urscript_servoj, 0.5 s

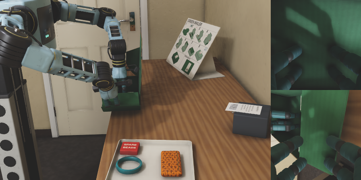R joints 83 75 -114 117 -51 37 -88, 384 -156 84, 6 75 -66, 13 -66 -74, 31, tips 19 -25 130, 19 22 130, -19 20 128, -19 -22 130. L joints 77 27 -104 103 -106 74 -8, 396 55 18, 0 0 -100, 5 -100 0, 40, tips 18 28 131, 19 -28 131, -19 -30 132, -19 28 131. Torso joints 722. Base. Camera 530 -1318 534, -4 94 -34, 100 3 -5
servoj([1.4558, 1.3117, -1.9841, 2.0362, -0.8950, 0.6372, -1.5379]) # right
rq_move(183) # right
set_thumb([0.019, -0.025, 0.130]) # right
set_index([0.019, 0.022, 0.130]) # right
set_middle([-0.019, 0.020, 0.128]) # right
set_ring([-0.019, -0.022, 0.130]) # right
servoj([1.3521, 0.4750, -1.8101, 1.8042, -1.8461, 1.2960, -0.1314]) # left
rq_move(164) # left
set_thumb([0.018, 0.028, 0.131]) # left
set_index([0.019, -0.028, 0.131]) # left
set_middle([-0.019, -0.030, 0.132]) # left
set_ring([-0.019, 0.028, 0.131]) # left
set_torso([0.722])
set_base([0.000, 0.000, 0.0000])

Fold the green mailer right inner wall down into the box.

servoj([1.4480, 1.2229, -2.0136, 2.0755, -0.8901, 0.5020, -1.5186]) # right
rq_move(166) # right
set_thumb([0.019, -0.028, 0.131]) # right
set_index([0.019, 0.028, 0.131]) # right
set_middle([-0.019, 0.034, 0.132]) # right
set_ring([-0.019, -0.027, 0.131]) # right
servoj([1.3397, 0.4714, -1.8239, 1.7868, -1.8603, 1.2858, -0.1368]) # left
rq_move(166) # left
set_thumb([0.018, 0.026, 0.131]) # left
set_middle([-0.019, -0.028, 0.131]) # left
set_ring([-0.019, 0.029, 0.132]) # left
set_torso([0.721])
set_base([0.000, 0.000, -0.0006])
